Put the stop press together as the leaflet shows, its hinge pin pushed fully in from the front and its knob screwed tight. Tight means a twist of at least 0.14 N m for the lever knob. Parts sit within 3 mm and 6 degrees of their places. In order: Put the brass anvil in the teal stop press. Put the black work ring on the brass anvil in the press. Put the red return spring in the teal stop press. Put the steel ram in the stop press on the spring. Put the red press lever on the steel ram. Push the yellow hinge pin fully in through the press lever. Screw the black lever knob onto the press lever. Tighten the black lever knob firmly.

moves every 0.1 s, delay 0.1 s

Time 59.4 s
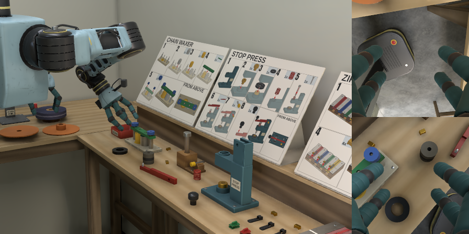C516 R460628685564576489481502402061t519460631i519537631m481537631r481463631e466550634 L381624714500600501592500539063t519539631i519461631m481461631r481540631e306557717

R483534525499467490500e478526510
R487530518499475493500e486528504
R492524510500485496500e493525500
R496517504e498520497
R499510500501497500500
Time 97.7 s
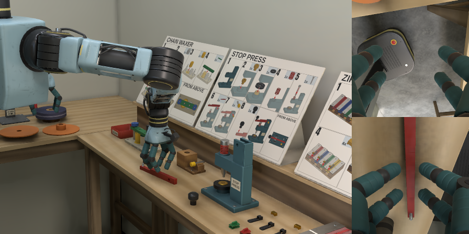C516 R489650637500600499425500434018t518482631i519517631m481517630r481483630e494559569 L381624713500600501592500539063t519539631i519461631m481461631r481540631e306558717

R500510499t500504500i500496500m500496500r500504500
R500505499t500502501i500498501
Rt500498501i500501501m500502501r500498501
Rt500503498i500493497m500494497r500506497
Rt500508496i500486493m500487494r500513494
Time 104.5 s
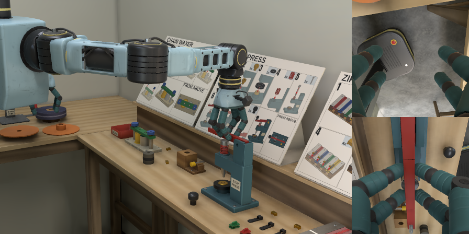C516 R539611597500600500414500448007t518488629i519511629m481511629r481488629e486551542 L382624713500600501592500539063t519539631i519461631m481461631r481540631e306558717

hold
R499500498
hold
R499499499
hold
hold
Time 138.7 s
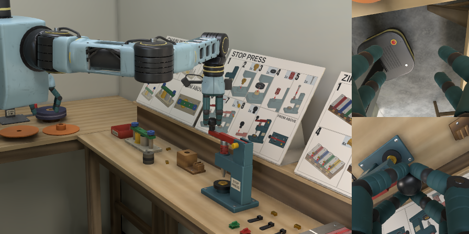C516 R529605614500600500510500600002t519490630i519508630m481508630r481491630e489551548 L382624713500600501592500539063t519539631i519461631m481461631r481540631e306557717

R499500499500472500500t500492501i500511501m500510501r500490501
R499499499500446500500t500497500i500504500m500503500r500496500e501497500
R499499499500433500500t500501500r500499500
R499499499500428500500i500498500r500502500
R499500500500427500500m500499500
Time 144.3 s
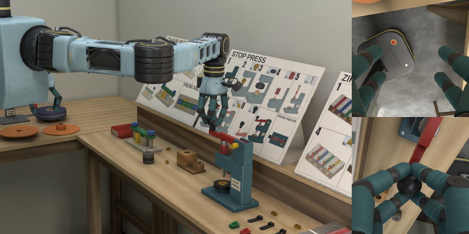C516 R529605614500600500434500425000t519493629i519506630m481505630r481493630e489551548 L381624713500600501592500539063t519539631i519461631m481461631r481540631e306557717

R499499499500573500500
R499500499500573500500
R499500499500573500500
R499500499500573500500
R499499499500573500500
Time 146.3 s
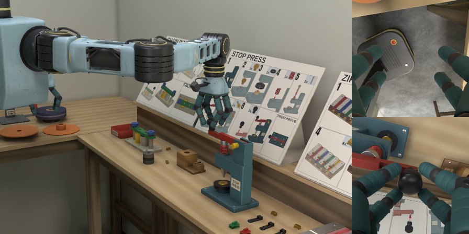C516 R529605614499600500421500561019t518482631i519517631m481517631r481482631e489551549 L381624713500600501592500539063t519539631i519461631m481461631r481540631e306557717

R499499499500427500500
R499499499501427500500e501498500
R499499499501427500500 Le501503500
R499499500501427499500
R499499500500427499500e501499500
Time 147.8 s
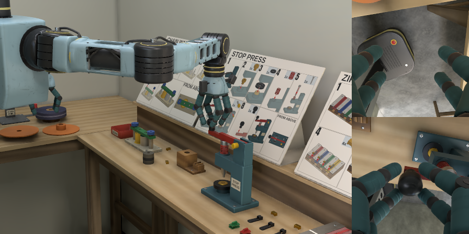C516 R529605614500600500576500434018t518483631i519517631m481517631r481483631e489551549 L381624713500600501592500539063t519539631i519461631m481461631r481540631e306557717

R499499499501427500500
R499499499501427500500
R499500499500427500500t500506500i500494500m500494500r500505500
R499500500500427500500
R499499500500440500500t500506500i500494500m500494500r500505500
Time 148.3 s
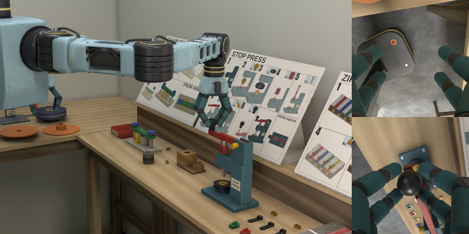C516 R529605614500600500595500531016t518484631i519516631m481516631r481483631e489551548 L381624713500600501592500539063t519539631i519461631m481461631r481540631e306557717

R499499500500462500500t500506500i500494500m500494500r500506500
Rt500500499i500494500m500494500r500501500
Ri500494500m500500499
R499500499500499500500t500504499i500496498m500495498r500506498
Rt500510497i500490494m500488494r500514494
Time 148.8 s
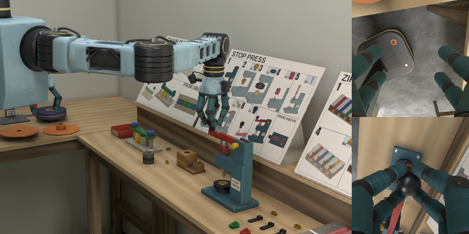C516 R529605614500600500566500575003t519489631i519508632m481509632r481486632e489551549 L381624713500600501592500539063t519539631i519461631m481461631r481540631e306557717

Rt500514495i500484491m500483492r500520491
Rt500509496i500488494m500486493r500515493
Rm500487494
hold
R499499500500512500500t499508496i500488494m500487494r500513494
R499499500500534500500
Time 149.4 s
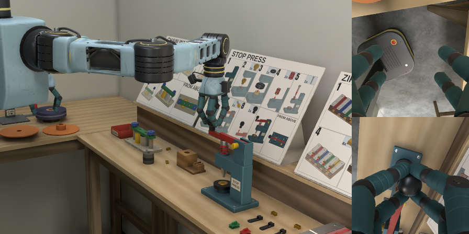C516 R529605614500600500566500575000t519493630i519506630m481507630r481492630e489551549 L382624713500600501592500539063t519539631i519461631m481461631r481540631e306557717

R499499500500555500500t499509496i500487493
R499499499500567500500i500486493m500485493r500515493
R498499499500571500500t499511495i500484492m500484492r500517492e501498500
R498499499500573500500i500483491m500483491r500517491 Le500502500
R498499500500573500500
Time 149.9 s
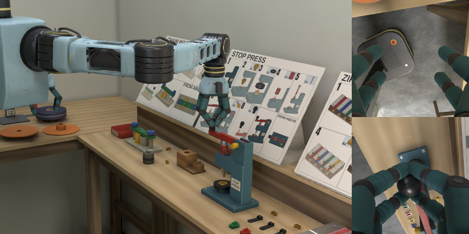C516 R529605614499600500599501517000t519494630i519506630m481506630r481492630e489551549 L382624713500600501592500539063t519539631i519461631m481461631r481540631e306557717

R499499500500573500500
R499499500499573500500
R499499500499573500500e501498501
R499499500499573500500
R499499500500573499500
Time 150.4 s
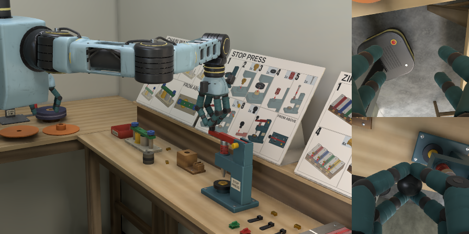C516 R529605614499600500565500424000t519494630i519506630m481506630r481492630e489551549 L382624713500600501592500539063t519539631i519461631m481461631r481540631e306557717

R499499499500573499500
R498499499500573499500
R499499499500573500500
R499499499500573500500
R499499500500573500500
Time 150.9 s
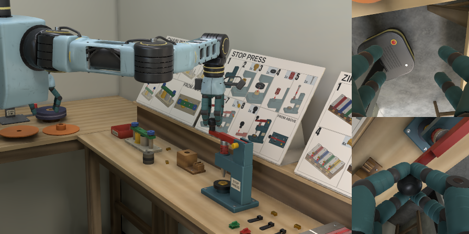C516 R529605614500600500469500405000t519494630i519506630m481506630r481492630e489551548 L381624713500600501592500539063t519539631i519461631m481461631r481540631e306557717

R499499500500573500500e501497502 Le501500501
R499499500500573500500
R499499499500573500500
R499499499500573501500
R499499499500573501500
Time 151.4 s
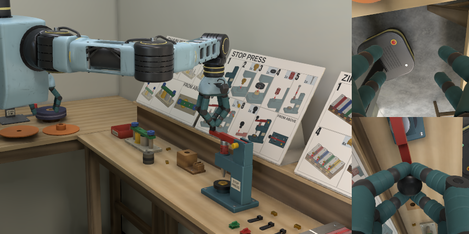C516 R529605614500600500403500477000t519494630i519506630m481506630r481492630e489551548 L381624713500600501592500539063t519539631i519461631m481461631r481540631e306557717

R499499499500573500500
R499499499500573500500
R499499499500573500500
R499499499500573500500
R499499499500573500500t499509495i500486492m500486492r500514492
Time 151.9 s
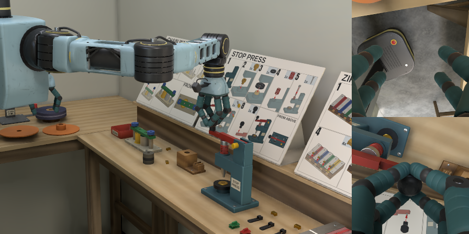C516 R529605614500600500430500572000t519494630i519506630m481506630r481492630e489551548 L381624713500600501592500539063t519539631i519461631m481461631r481540631e306557717

R499500499500573500500t499501499i500495497m500495497r500505497e501498502 Le501500501
R499499499500561500500t499492500i500507500m500507500r500494500
R499498499500539500500t499490501i500511501m500511501r500491501
R498498499500507500500t499489501i500512501m500511501r500490501
R498498500500474500500t500494501i500511501m500509501r500493501
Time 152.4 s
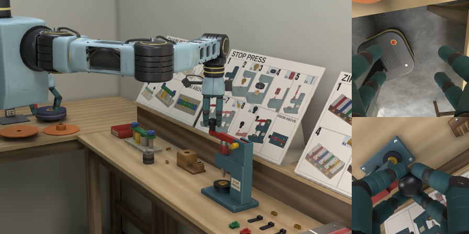C516 R529606614500600500514500599006t519488630i519510630m481511630r481489630e489551548 L382624713500600501592500539063t519539631i519461631m481461631r481540631e306557717

R498499500500450500500t500498501i500506501m500506501r500497501
R499499500500437500500t500501500i500501500m500501500
R499499500500433500500i500498500m500498500r500501500
R499499499500432500500r500501500
R499500499500432500500
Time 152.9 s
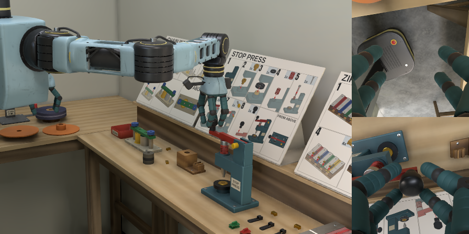C516 R529605614500600500456500590020t518483631i519519631m481519631r481482631e489551548 L381624713500600501592500539063t519539631i519461631m481461631r481540631e306557717

R499500499500432500500
R499500500500432500500
R499499500500432500500e501498500
R499499500500432499500 Le501503500
R499499499500432499500
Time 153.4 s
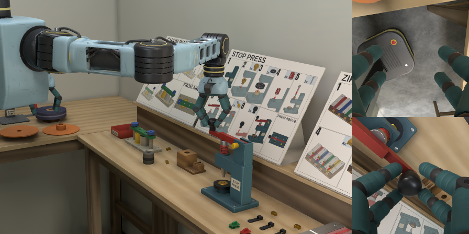C516 R529605614500600500401500516018t518483631i519517631m481517631r481483631e489551549 L381624713500600501592500539063t519539631i519461631m481461631r481540631e306557717

R499499499500432500500e501499500
R499499499500432500500
R499499500500432500500
R499500500500432500500
R499499500500432500500
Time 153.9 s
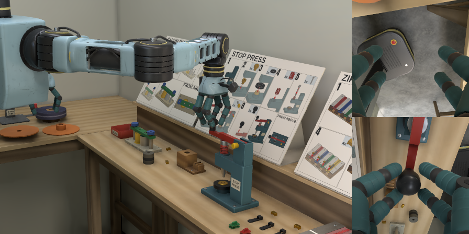C516 R529605614500600500431500428018t518483631i519517631m481517631r481483631e489551549 L381624713500600501592500539063t519539631i519461631m481461631r481540631e306557717

R499499499500432500500
R499499499501432500500t500504500i500495500m500495500r500505500
R499499499501432500500
R499500499501444500500t500504500m500495500r500505500
R499500499500464500500t500505500i500495500m500495500r500505500
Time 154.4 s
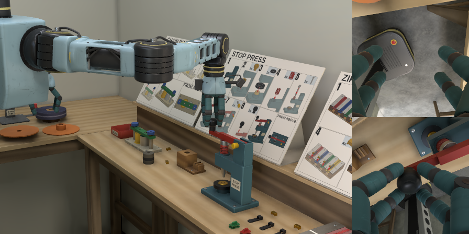C516 R529605614500600500519500402012t518486631i519514631m481514631r481486631e489551548 L381624713500600501592500539063t519539631i519461631m481461631r481540631e306557717

Ri500495500m500495500r500505500
Rt500505500m500495500r500503500
Rt500505500i500500501m500500499r500500499
Rt500505500i500501500r500500499
Rt500503499i500495498m500494498r500506498
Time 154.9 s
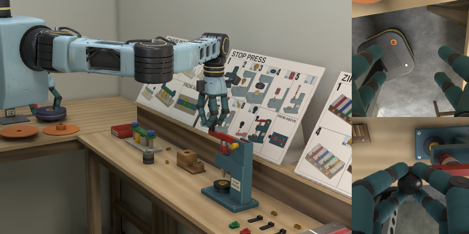C516 R529605614500600500549500413004t519491632i519510632m481510632r481489632e489551549 L381624713500600501592500539063t519539631i519461631m481461631r481540631e306557717

Rt500507496i500488495m500486495r500513495
Rt500510494i500482492m500480492r500518492
Rt500508496i500486494m500485494r500514494
Rm500487494r500513494
hold
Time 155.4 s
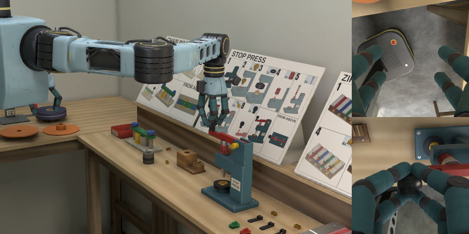C516 R529605614500600500549500413000t520494630i519507631m481506630r481493630e489551548 L381624713500600501592500539063t519539631i519461631m481461631r481540631e306557717

hold
R499499500500519499500
R499499499500538499500e500497500 Le501500501
R499499499500554500500
R499499499500559500500t499508496i500486493m500487493r500514493
R499500500500560500500i500485492m500485492r500516492
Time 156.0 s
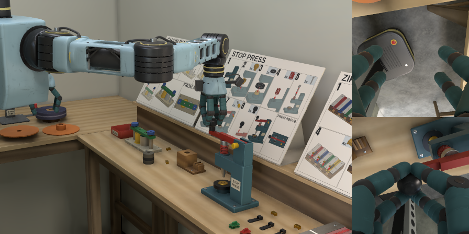C516 R529605614500600500519500402000t520494630i519507631m481506630r481493630e489551548 L381624713500600501592500539063t519539631i519461631m481461631r481540631e306557717

R499500500500561500500t499510495i500483491m500483491r500517491
R499499500500561500500t499511495i500482491m500482491r500518491
R499499499500559500500
R499499499500551500500
R499499499500541500500
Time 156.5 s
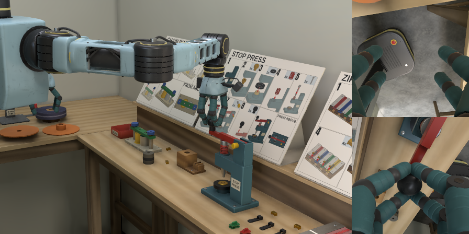C516 R529605614500600500438500421000t520494630i519507630m481505630r481493630e489551548 L381624713500600501592500539063t519539631i519461631m481461631r481540631e306557717

R499499499500534500500
R499500499500530500500
R499500499500529500500t499507497i500488494m500488494r500513494
R499499499500529500500
R499499499500529500500
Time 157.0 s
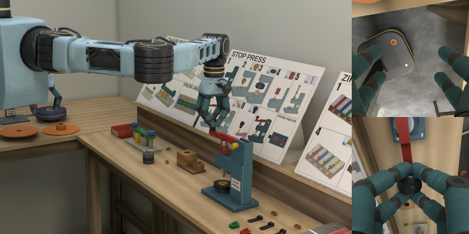C516 R529605614500600500407500462000t520494630i519507630m481505630r481493630e489551548 L381624713500600501592500539063t519539631i519461631m481461631r481540631e306557717

R499500499500529500500e501497501 Le501500501
R499500499500529500500
R499499499500529500500
R499499499500529500500
R499499499500529500500
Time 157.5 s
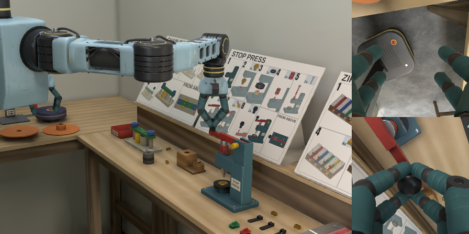C516 R529605614500600500400500502000t520494630i519507630m481506630r481493630e489551548 L381624713500600501592500539063t519539631i519461631m481461631r481540631e306557717

R500500499500529500500
R500500499500529500500
R499499499500529500500t499508496i500486493m500485493r500515493
R499499499500529500500t499510495i500484492m500483491r500516492
R499499499500529500500t499511495i500482491m500481490r500517491
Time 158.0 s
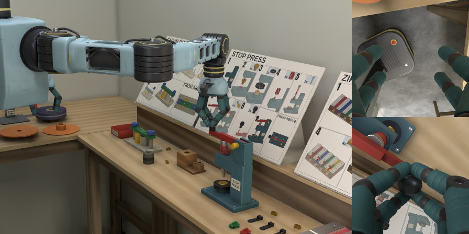C516 R529605614500600500409500542000t520494630i519507630m481506631r481494630e489551548 L381624713500600501592500539063t519539631i519461631m481461631r481540631e306557717

R499499499500528500500i500483491
R499499499500523500500
R499499499500518500500
R499499499500499500500
hold
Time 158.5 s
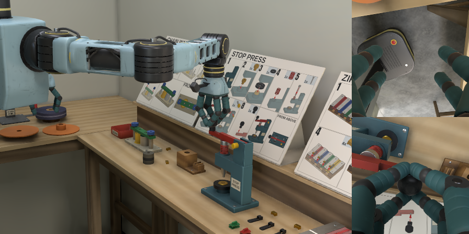C516 R529605614500600500430500571000t520494630i519505630m481507631r481495630e489551548 L381624713500600501592500539063t519539631i519461631m481461631r481540631e306557717

hold
Rr500516491
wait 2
Rt499507496i500487493m500486492r500512493
Rt499497499i500500498m500499497r500500498
Rt499488501i500511501m500511500r500488501
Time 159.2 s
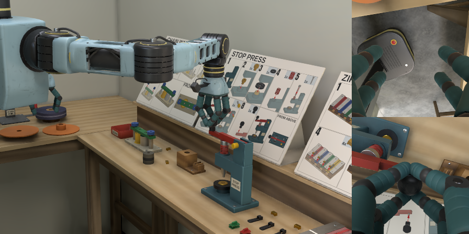C516 R529605614500600500426500567000t520494630i519506630m481506631r481495630e489551548 L381624713500600501592500539063t519539631i519461631m481461631r481540631e306557717

Rt499486501i500514501m500514501r500485501
Rt499486502i500516502m500515502r500484502
Rt500494501i500511501m500509501r500489501
Rt500499500i500504500m500503500r500497500
Ri500499500m500499500r500501500
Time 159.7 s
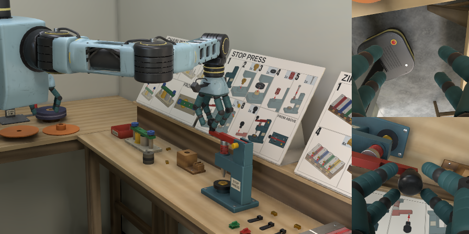C516 R529605614500600500426500567027t519478631i519522631m481521631r481478631e489551548 L381624713500600501592500539063t519539631i519461631m481461631r481540631e306557717

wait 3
R499496500
R498493499
R497487498
R494482494t500494500i500506500m500506500r500494500
R488480485t500486500i500515500m500515500r500485500
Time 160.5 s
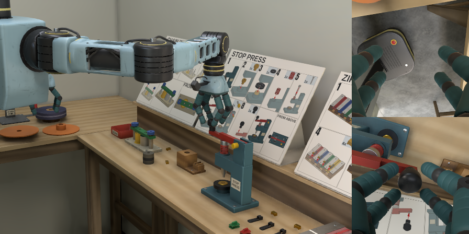C516 R529604614500600500426500567024t519479631i519520631m481520631r481480631e489551548 L382624713500600501592500539063t519539631i519461631m481461631r481540631e306557717

R479481474t500487500
R469487459
R460491449
R457495445
R459497448
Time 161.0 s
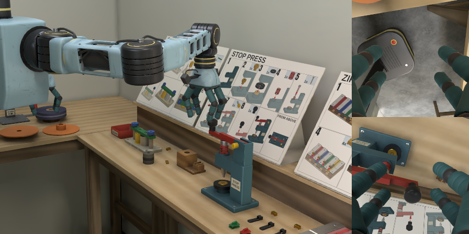C516 R521597603501600501426500567052t519466631i519534631m481534631r481466631e481550536 L382624713500600500592500539063t519539631i519461631m481461631r481540631e306557717

R467499459e464502465
R477499471
R487500484
hold
R497500497
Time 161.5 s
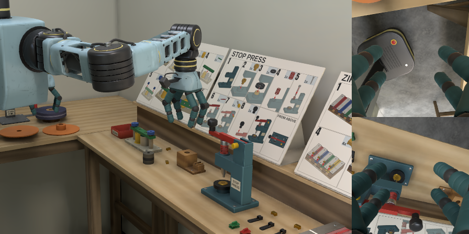C516 R508597587501600501426500567053t519465631i519534631m481535631r481465631e467550522 L381624713500600501592500539063t519539631i519461631m481461631r481540631e306557717

hold
hold
hold
hold
hold
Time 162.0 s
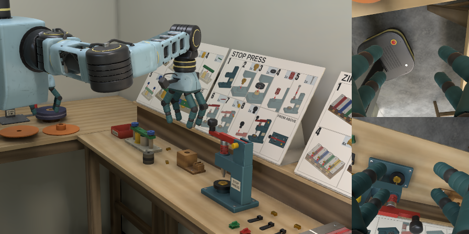C516 R508597586500600500426500567053t519465631i519534631m481535631r481465631e467550522 L381624713500600501592500539063t519539631i519461631m481461631r481540631e306557717

hold
hold
hold
hold
hold
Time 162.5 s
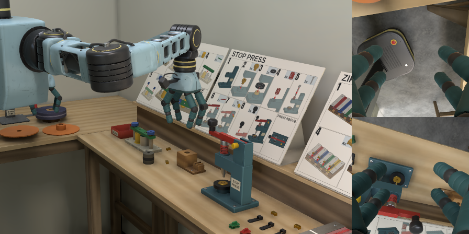C516 R508597586500600500426500567053t519465631i519534631m481535631r481465631e467550522 L381624713500600501592500539063t519539631i519461631m481461631r481540631e306557717

done
